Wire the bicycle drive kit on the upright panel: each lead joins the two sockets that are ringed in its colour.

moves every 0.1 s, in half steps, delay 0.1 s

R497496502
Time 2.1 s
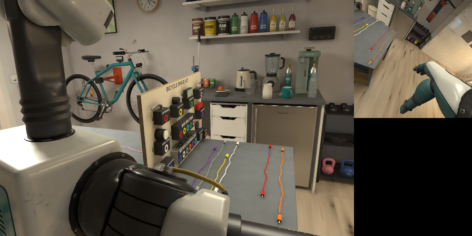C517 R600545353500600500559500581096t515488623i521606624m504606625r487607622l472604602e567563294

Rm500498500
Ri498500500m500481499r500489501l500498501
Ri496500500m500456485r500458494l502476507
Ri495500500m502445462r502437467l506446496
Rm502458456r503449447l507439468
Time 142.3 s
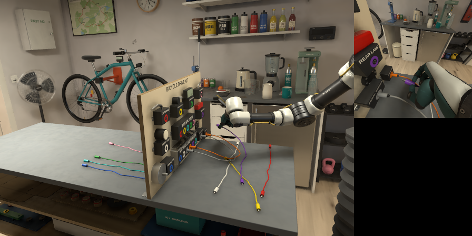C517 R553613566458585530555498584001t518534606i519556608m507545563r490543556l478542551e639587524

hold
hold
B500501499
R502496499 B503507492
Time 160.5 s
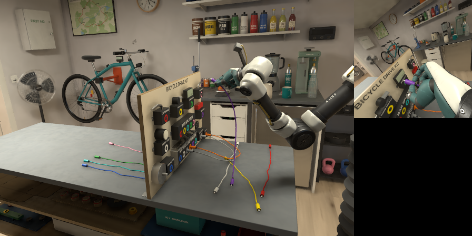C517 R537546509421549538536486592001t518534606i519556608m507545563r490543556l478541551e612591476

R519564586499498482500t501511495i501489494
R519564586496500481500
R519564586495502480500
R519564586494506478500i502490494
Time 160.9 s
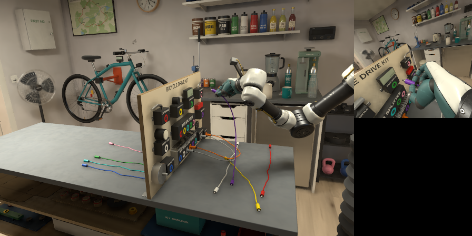C517 R541560526427557536532483593001t518535606i519556608m507545563r490543556l478541551e626588503

R520562584491510477500
R522560583490512476500
R526562582488514477500
R530562585487516475500
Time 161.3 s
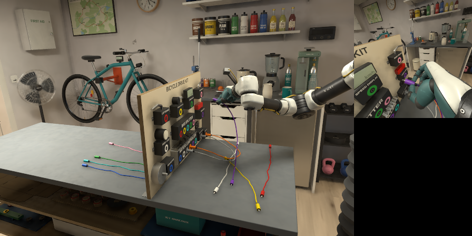C517 R545574544438570536535483592001t518535606i519556608m507545563r490543556l478541551e637575523

R531560584486518476500
R531558584487518478500
R526560582488518479500
R516558577490514483500
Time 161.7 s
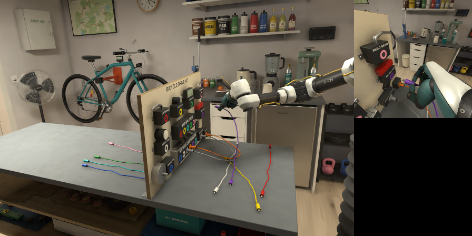C517 R551587561454581536543485589001t518535606i519556608m507545563r490543556l478541551e642561534

R493546551
R470530525
R460518508
R460510503
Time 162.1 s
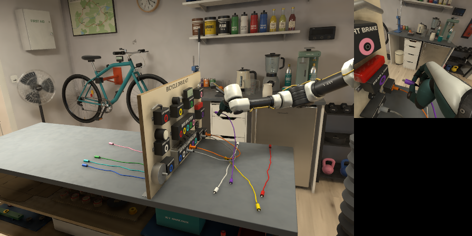C517 R551597573463586534547486587001t518535606i519556608m507545563r490543556l478541551e637569528

R468506505t502509496i502491495
R475506505t501506498i501494497
R488504503t501504498i501495497
hold
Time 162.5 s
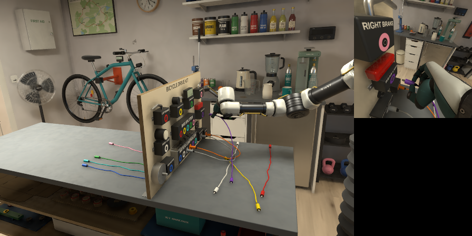C517 R544599574463586535547485587001t519535606i519556608m507545563r490543556l478541551e629575519

Rt501505498
hold
hold
hold
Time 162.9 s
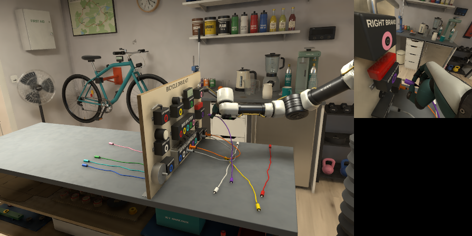C517 R544600575463586535547485587001t519534606i519556608m507545563r490543556l478541551e628576518

hold
R500494500
hold
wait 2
R491498501
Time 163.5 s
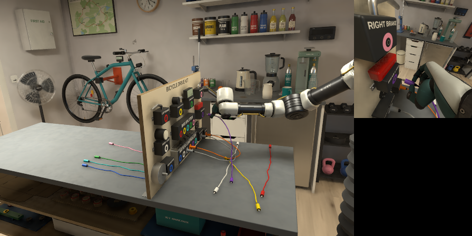C517 R543600575462586535547485587001t519534606i519556608m507545563r490543556l478541551e628576518

R480500502500498500500
R477500504
R481498504500498500500
R486496504
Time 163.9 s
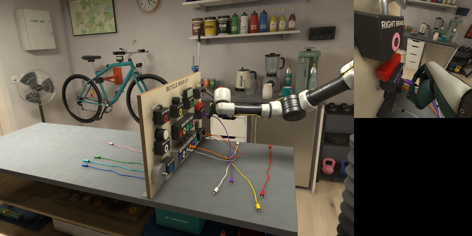C517 R540600576462586534546485588001t519534606i519556608m507545563r490543556l478541551e624576515

R489496502
R492494502
R492494502
hold
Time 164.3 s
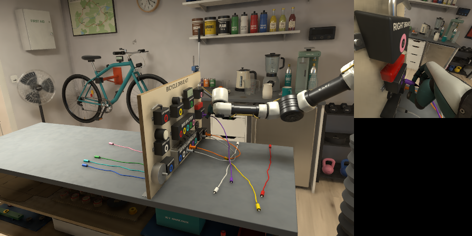C517 R537600577462586534546485588001t518534606i519556608m507545563r490543556l478541551e620576513

Rt501507497i501493496
Rt501508497
Rt502509496i502491495
Rt502510496
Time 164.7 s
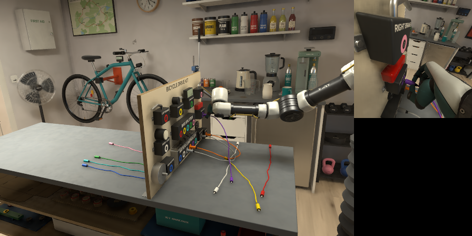C517 R537600577462586534546485588001t518534606i519556608m507545563r490543556l478541551e619576512

R497496499t502512494i502488493
R489494502t503519489i504482487m500500501r500500501l500500501
R482494501t503523486i503478483
R477494500t505523485i501477481r500501500
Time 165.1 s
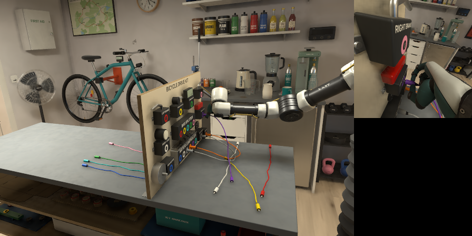C517 R537600578462586534546485588000t516535606i521557608m507545563r490543556l478541551e619575512

R477494500i504477482r500500499l501500499
R480492498t507522486m500500499
R486494497r500500499
R493494497t505522486i505477483
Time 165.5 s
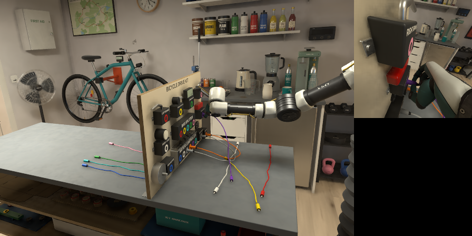C517 R535600578463586534546485587000t515537605i518557608m507545563r490543556l478541551e615574509

R501494497
R502494496
hold
hold
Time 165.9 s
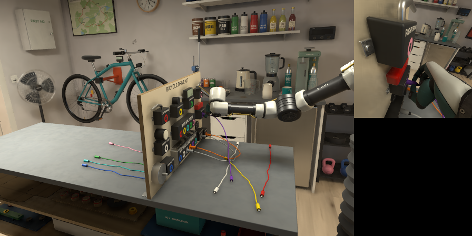C517 R535600578462586534546485588000t515537605i519557608m507545563r490543556l478541551e616575510

Rt504518489i504481487
Rt502507496i502492496
Rt500499500i500501500
R501496497t500497501i499503500
Rt500495500i499504499
Rt501492502i499507499m500499505r500499502l501498502
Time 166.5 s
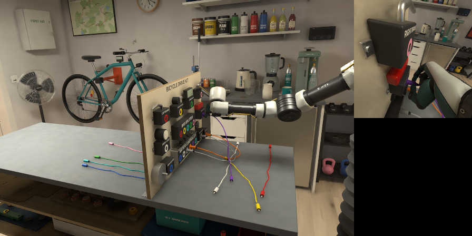C517 R535599578462586534546485588002t515535606i519559609m507545563r490543556l478541551e616575510

Rt502496500i499506499m500498507r500498506l500498505
Ri500503500m500498508r500499505l500499504
Ri500499500m499500506r500499503l500499506
Rm499501505r500498504
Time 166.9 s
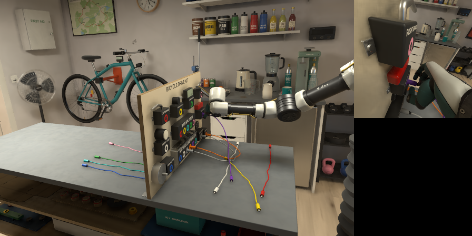C517 R534600578462586534546485588010t517529606i517566608m507543569r490541560l478540555e616575510

Rl501500504
R505494497r500499503
R505492497r500500502
R506490494
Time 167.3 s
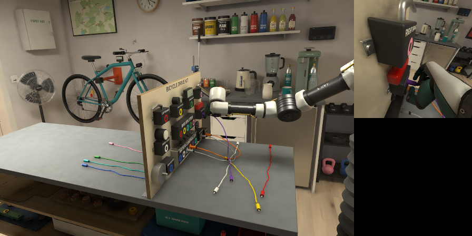C517 R535599578462586534546485588009t517530606i518564608m506543574r490539564l479539559e617575510

R506486494r500501501
R510478489
R515466486
R525450476500498500500
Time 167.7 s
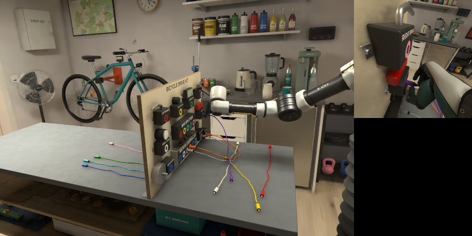C517 R536598577462586534546485588009t517530606i518564608m506543574r490540566l479539560e618575512

R531440465499494498500t500498500i500502500
R527454451498482492500
R518478440495472487500
R507502438492464486500
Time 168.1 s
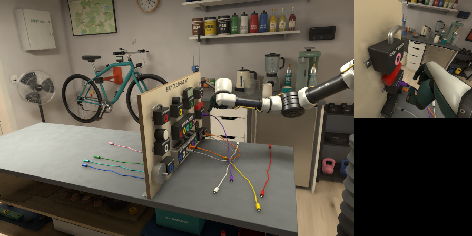C517 R540588571462587532541485590011t517528606i518566608m506544574r490540566l479539560e625573519

R497510441490462487500
R493516446490460487500
R491518447490460487500
R493520449491462489500
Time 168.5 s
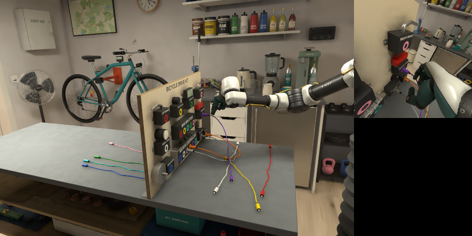C517 R540591559464592518516488598012t517528606i518566608m506544574r490540566l479539560e633571525

R493522449491462489500
R492522451491460489500
R492522451491460489500
R492522451490460492500
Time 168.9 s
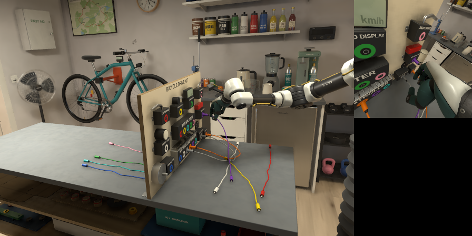C517 R539596549469595503489493599012t517528606i518566608m506544574r490540566l479539560e637568529

R493524453490462492500
R494522455490462492500
R494522455490460492500
R493520457491460493500
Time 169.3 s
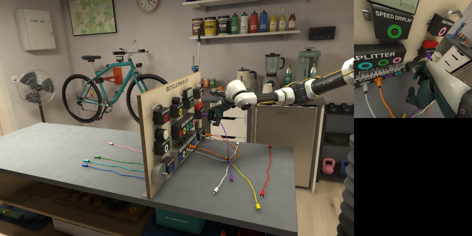C517 R538601539476596490463501593012t517528606i518566608m506544574r490540566l479539560e640564531

R494522459491460493500
R494520462491460496500
R496520465491460496500
R498518469489462497500
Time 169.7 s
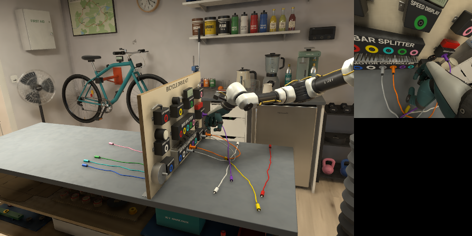C517 R537606531484596478439508579012t517528606i518566608m506544574r490540566l479539560e641562533

R498518469489462497500
R497516472491460501500
R498516473491460501500
R502516476490460503500
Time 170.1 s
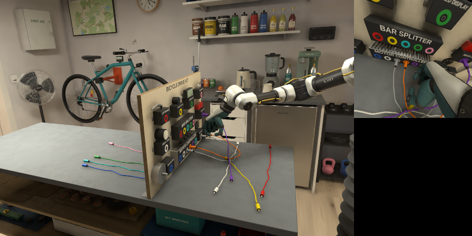C517 R536610525493595469421514559012t517528606i518566608m506544574r490540566l479539560e641560534

R503516475490460503500
R507516477491460505500
R507516477491460505500
R510518478490462506500
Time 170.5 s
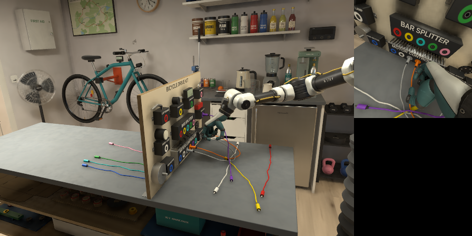C517 R537614520501592462407515534012t517528606i518566608m506544574r490540566l479539560e641560534

R513518476491462508500
R517520478492460510500
R521520480492460510500
R522522482490462511500
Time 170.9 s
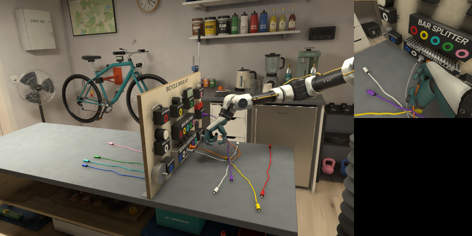C517 R539618516507590457401512508012t517528606i518566608m506544574r490540566l479539560e641560534

R525522483492464510500
R522520487493470511500
R519514489493476509500
R515510491495484508500
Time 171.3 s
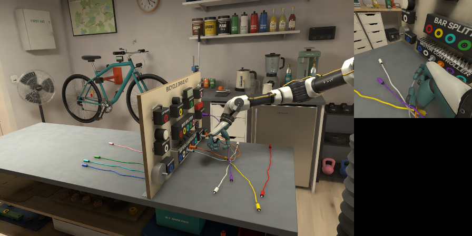C517 R544623513512588454401504484012t517528606i518566608m506544574r490540566l479539560e640562533

R512506493499488505500
R510504497499492503500
hold
R501496497
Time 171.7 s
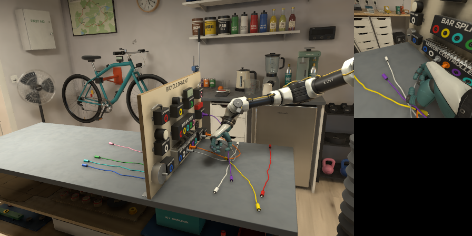C517 R546625512512588453403500474012t517528606i518566608m506544574r490540566l479539560e640563532

hold
hold
R498494485502506499500
R494490471503510498500
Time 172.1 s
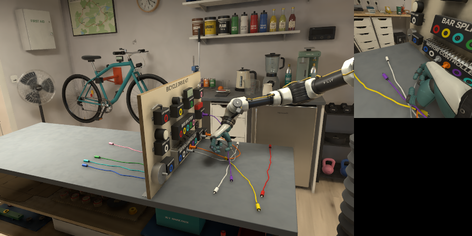C517 R546625512513587453403500474012t517528606i518566608m506544574r490540566l479539560e640563532

R493490457503514498500
R492492451503516498500
R496500446502520496500
R499504440501524497500
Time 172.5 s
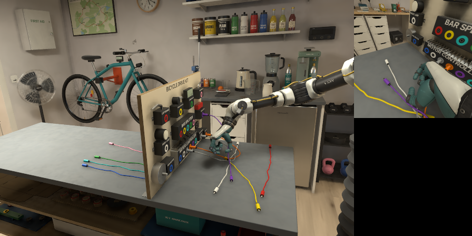C517 R544624505510588454402502482012t517528606i518566608m506544574r490540566l479539560e642564532

R505514439500526500500
R511518440499526503500
R517526443499526503500
R519530447499526503500
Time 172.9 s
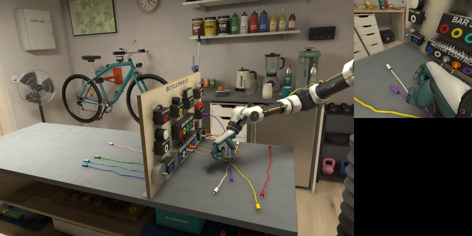C517 R545627494503588453400503499012t517528606i518566608m506544574r490540566l479539560e647572529

R522538452498524504500
R522540459498522504500
R517540474499514503500
R509538488
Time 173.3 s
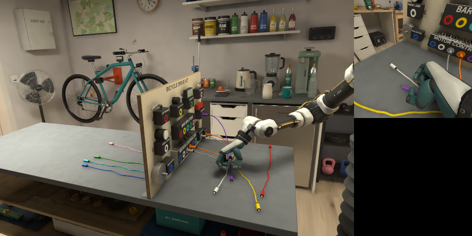C517 R548634484493587452401501515012t517528606i518566608m506544574r490540566l479539560e655585520

R502532496
R499524498
R499516498
R500510500
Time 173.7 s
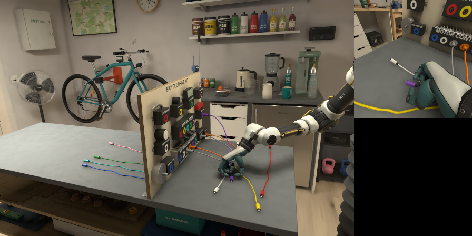C517 R549641483491587452402500518012t517528606i518566608m506544574r490540566l479539560e657591514

R501504497
R501500497
R501500497500502500500
Rt500505500i500495500
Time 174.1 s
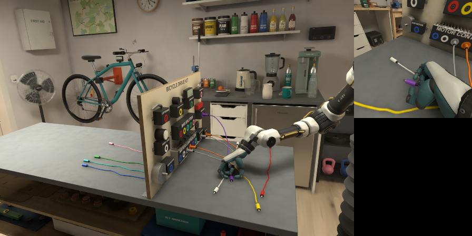C517 R549642483491587452402500518012t517528606i518567608m506544574r490540566l479539560e657592513

hold
Ri500495500
Ri500494499
hold
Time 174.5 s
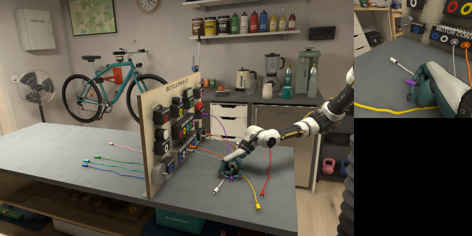C517 R549642483491587452402500519006t517532606i518563608m506544574r490540566l479539560e658592513

Rt501501500i501494499
Rt500502500i500495500
Rt500503500i501495500
Rt500500499i500498499
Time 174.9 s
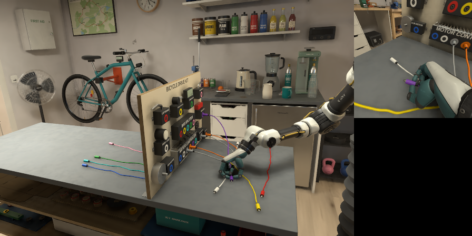C517 R549642483491587452402500519002t518534606i518559608m506544574r490540566l479539560e658592513

Rt501503498i501496497m500500499r500500499l500500499
Rt501506497i501493496m500500497r500500497l500500497
hold
Rm500500497r500500497
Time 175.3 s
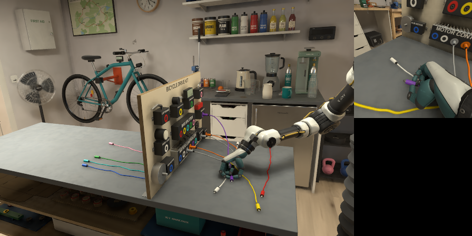C517 R549642483491587452402500519001t518534606i519557607m506544573r490540565l479540559e658592513

Rm500500497r500500497l501501498
Rm500500497l501501498
Rm500500497r500500497l501501498
Rm500500497r500500497l500500498
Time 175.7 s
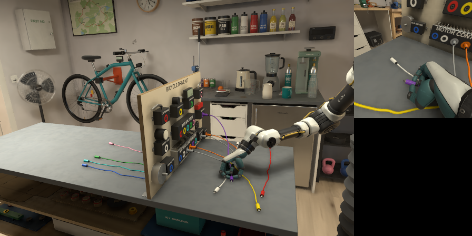C517 R549642483491587452402500519001t518535606i519557607m506544568r490540561l479540555e658592513

hold
R502494499t501509496i502491496m500500497r500501498l500500498
R502488499t501510495i502490495r500501498l500501498
R501478497t501511495i502489495m500501498
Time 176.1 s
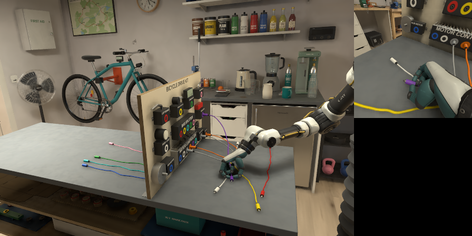C517 R549642483491587452402500519000t518535606i519557607m506544565r490541558l479541553e658592513

R501466497m500501498r499501499l500501498
R498454501500504500500
R492446507501510497500t501511494r500501499
R488446514500520496500
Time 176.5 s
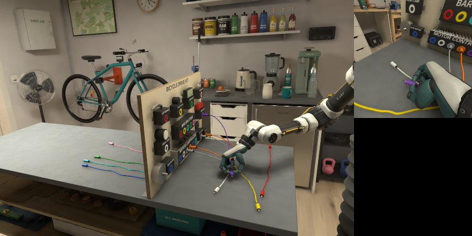C517 R549635483490587452402500520001t518535606i519556608m506545563r490542557l478542551e658589517

R483454522499530494500
R484466528497536495500
R485476530497540495500
R488482531499540494500
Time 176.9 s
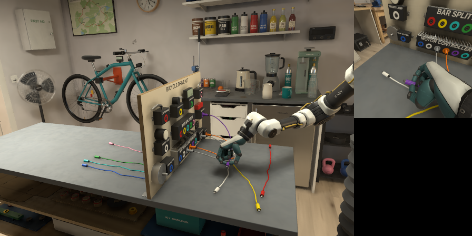C517 R546628488484587454408504540001t518535606i519556608m506545563r490542556l478542551e656585520

R490484529499540494500
R492484530499540494500
R495486531498540497500
R495488531498540497500
